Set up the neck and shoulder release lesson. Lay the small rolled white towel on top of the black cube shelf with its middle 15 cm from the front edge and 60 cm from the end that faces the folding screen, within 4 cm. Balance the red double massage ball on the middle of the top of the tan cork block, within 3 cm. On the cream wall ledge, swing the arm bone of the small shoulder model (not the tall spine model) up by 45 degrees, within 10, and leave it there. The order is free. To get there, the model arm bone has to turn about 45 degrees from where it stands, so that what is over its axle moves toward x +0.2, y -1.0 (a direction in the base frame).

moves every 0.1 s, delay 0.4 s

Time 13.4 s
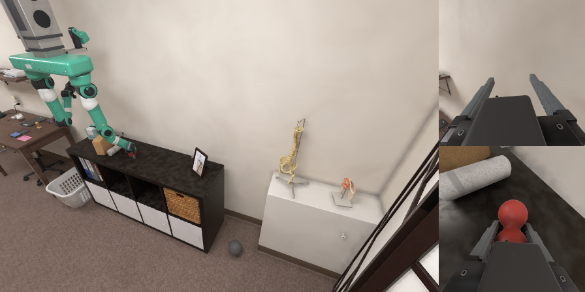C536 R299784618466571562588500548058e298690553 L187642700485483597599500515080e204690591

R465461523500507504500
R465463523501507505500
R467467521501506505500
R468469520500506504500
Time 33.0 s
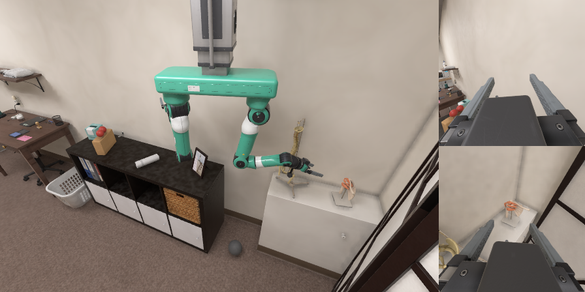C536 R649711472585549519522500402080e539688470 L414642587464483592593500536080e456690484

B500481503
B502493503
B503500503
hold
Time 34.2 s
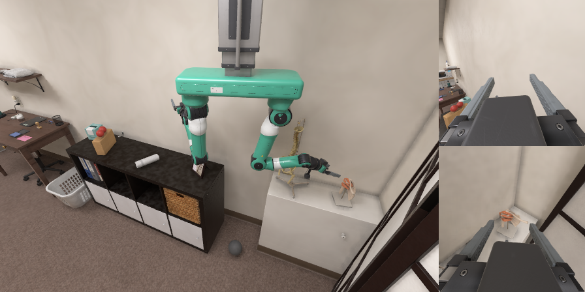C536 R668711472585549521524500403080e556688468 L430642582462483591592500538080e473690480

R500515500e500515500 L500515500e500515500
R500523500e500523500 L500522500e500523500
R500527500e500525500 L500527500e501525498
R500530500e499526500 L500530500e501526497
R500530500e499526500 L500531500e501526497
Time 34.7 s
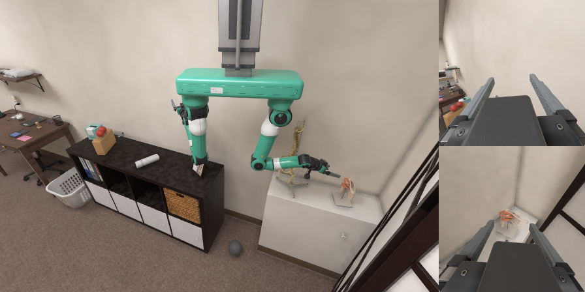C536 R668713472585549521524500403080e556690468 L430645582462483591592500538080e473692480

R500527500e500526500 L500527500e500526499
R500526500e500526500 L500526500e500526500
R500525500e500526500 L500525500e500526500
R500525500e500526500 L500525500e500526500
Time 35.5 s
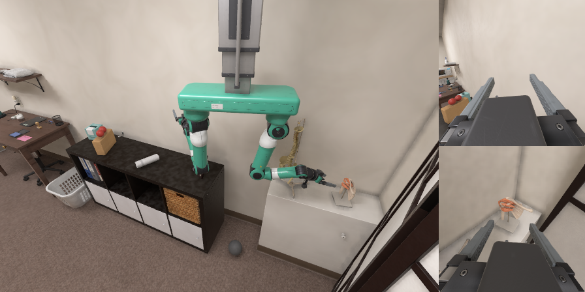C536 R668733472585549521524500403080e555708468 L430664582462483591592500538080e473710479

R500525500e500526500 L500525500e500526500
R500525500e500526500 L500526500e500526500
R500524500e500526500 L500524500e499526501
R500519500e501525500 L500519500e498525504
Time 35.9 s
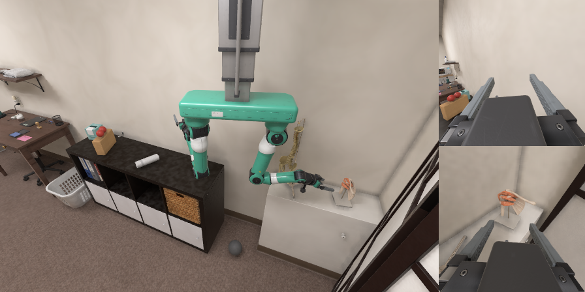C536 R668742472585549521524500403080e555717468 L430673582462483591592500538080e473719479

R500511500e501517500 L500511500e498517504
hold
hold
hold
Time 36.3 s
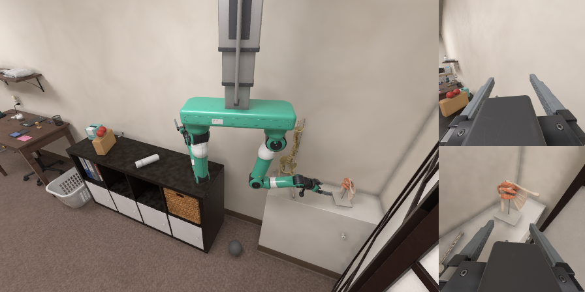C536 R668749472585549521524500403080e555724468 L430681582462483591592500538080e473726479

hold
hold
R509506506500502499493
R519512513500504498481
R532519522500507497500
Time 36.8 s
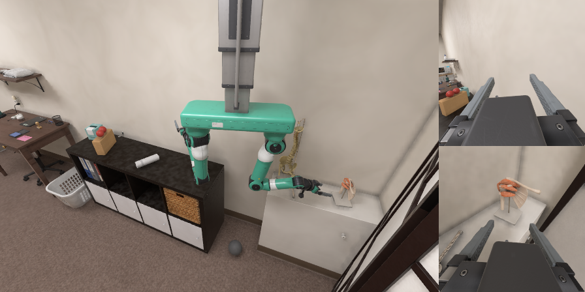C536 R668751472585549521524500403080e556729468 L430683582462483591592500538080e473730480

R540522527501509496486
R543523530501509495500
R542523530501509495491
R539522528500508495500
R536520526500507496494
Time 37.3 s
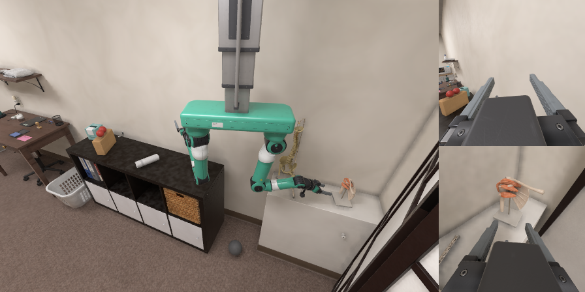C536 R675756476587547516518499402054e562730464 L430683582462483591592500538080e473730480

R531517523501506496500
R525515519501505497497
R518511514501504498500
R512508509500503499500
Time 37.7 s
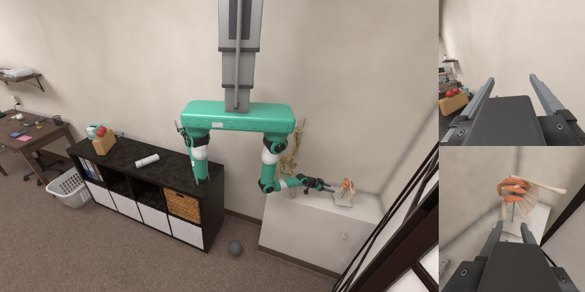C536 R688763486590542507508499400040e573731465 L430683582462483591592500538080e473730480

R507504505
R503502502
hold
hold
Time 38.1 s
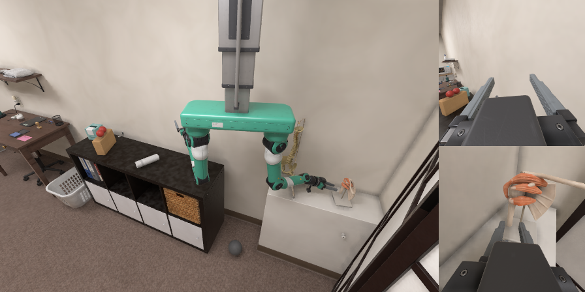C536 R698769494593538501501500400031e587729471 L430683582462483591592500538080e473730480

R507504499
R515508499
R523511499
R525512499
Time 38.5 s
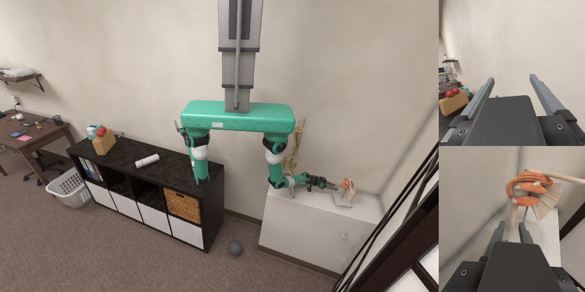C536 R699769495593537500500500400031e588729472 L430683582462483591592500538080e473730480

R523512499
R521511499
R515509500
R510506501
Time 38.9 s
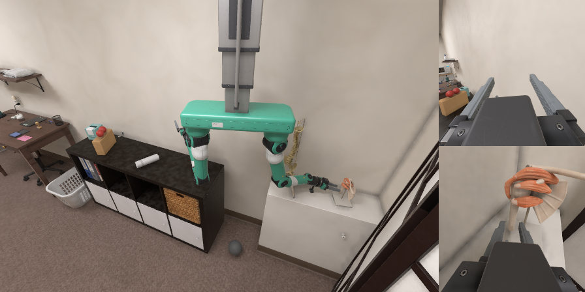C536 R706773494593537500500500400031e595727474 L430683582462483591592500538080e473730480

hold
R502501500
hold
R500501500500500500497
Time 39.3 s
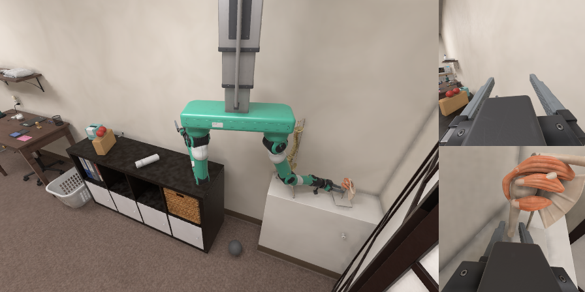C536 R711775494593537500500500400031e603724476 L431683582462483591592500538080e473730480

R500501500500500500496
hold
R500500500500500500497
hold
R500500500500500500497
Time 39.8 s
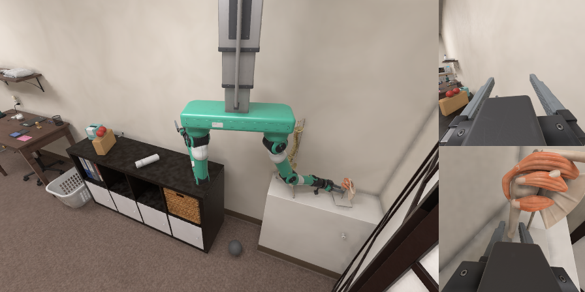C536 R712776494593537500500500400031e605723477 L430683582462483591592500538080e473730480

hold
R500500500500500500497
hold
hold
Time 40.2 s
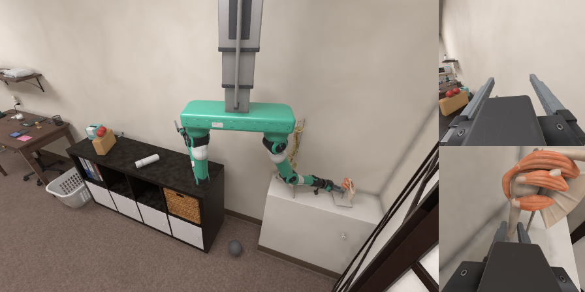C536 R712776494593537500500500400021e605722477 L430683582462483591592500538080e473730480

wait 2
R497500500501500504496
R495500500502501508509
R491500501502501512500
R488499502502500514500
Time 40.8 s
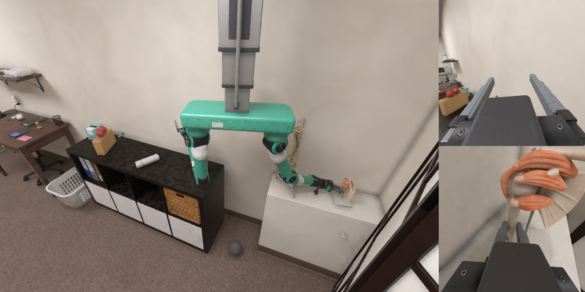C536 R712776494593537500500500400019e605722477 L430683582462483591592500538080e473730480

R486498503503499516500
R486497504504499517500
R486495505505499519500
R486494505505499518500
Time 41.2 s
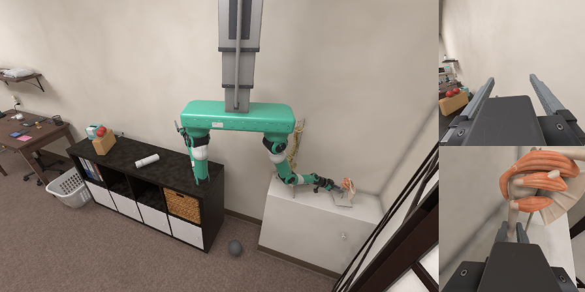C536 R710776494587549500499502400019e602724476 L430683582462483591592500538080e473730480

R487493505504499513500
R488493504503501507500
R488491503503502500500
R489490502503503496500
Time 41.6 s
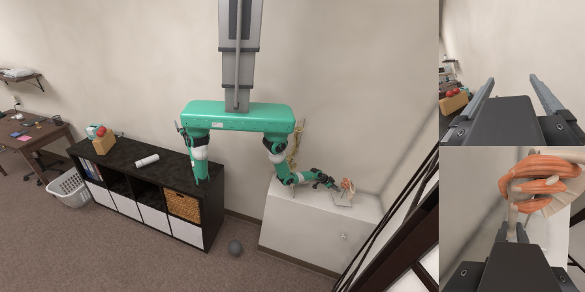C536 R704775496574567503499507400019e602724475 L430683582462483591592500538080e473730480

R490490501502502494500
R492491501502502495500
R494493502502502496500
R495493502501502497500
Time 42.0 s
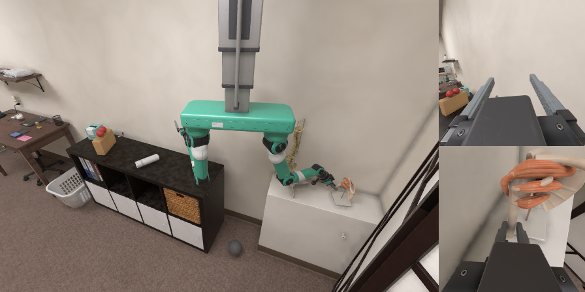C536 R700772497571570505497511401019e599725474 L430683582462483591592500538080e473730480

R497495501
hold
hold
hold
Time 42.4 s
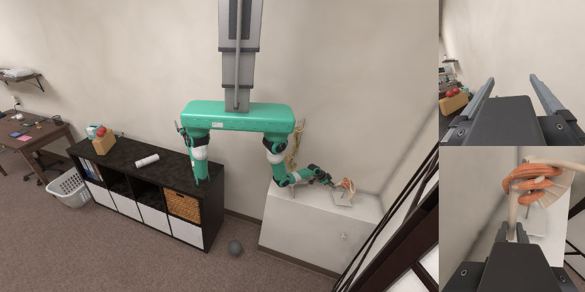C536 R697770497574567505495513401019e595727473 L430683582462483591592500538080e473730480

R500501500500500500521
hold
hold
hold
hold
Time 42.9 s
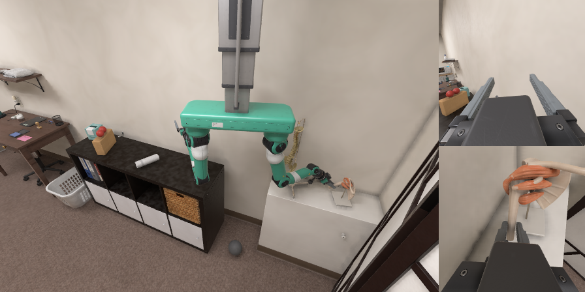C536 R697769497575566505494513401019e594727473 L430683582462483591592500538080e473730480

hold
R496496500501500499511
R488489500501499496500
R476481498502498494504
R464475496502498492500
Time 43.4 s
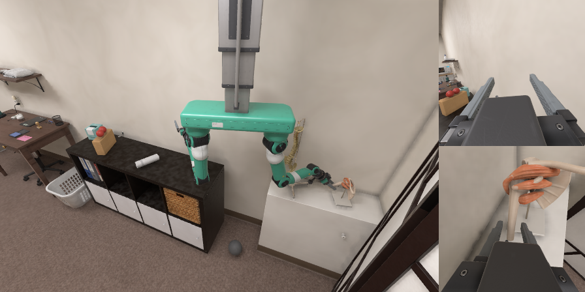C536 R697769497575566505494513401040e594727473 L430683582462483591592500538080e473730480

R456472493503498491510
R452472491502498491500
R459476491502497491514
R474484494502497491500
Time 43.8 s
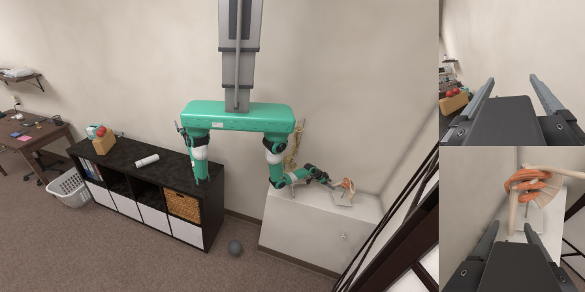C536 R692765497578562507497515401055e589729471 L430683582462483591592500538080e473730480

R488491498502498493500
hold
R499498500501500498500
R500500500
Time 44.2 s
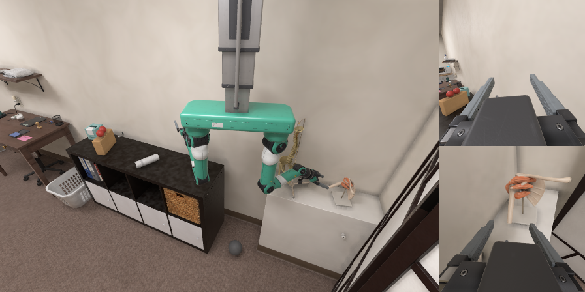C536 R676755493584554511501518402079e571731464 L430683582462483591592500539080e473730480

hold
hold
hold
hold
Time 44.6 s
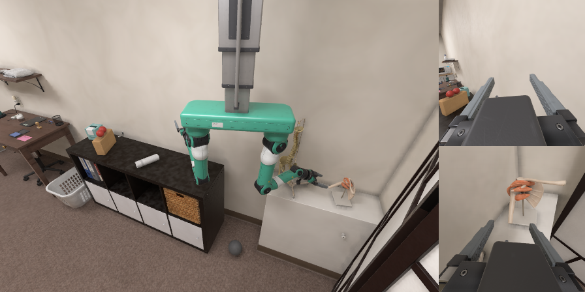C536 R674754493586549513503520402079e565730462 L430683582462483591592500538080e473730480

hold
hold
hold
hold
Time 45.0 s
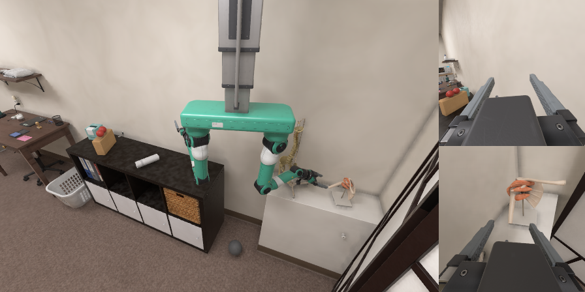C536 R674754493586549513503520402079e565730462 L430683582462483591592500538080e473730480

hold
hold
hold
hold
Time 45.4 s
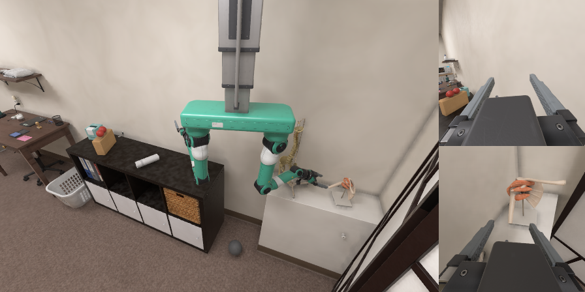C536 R674754493586549513503520402079e565730462 L430683582462483591592500538080e473730480

done
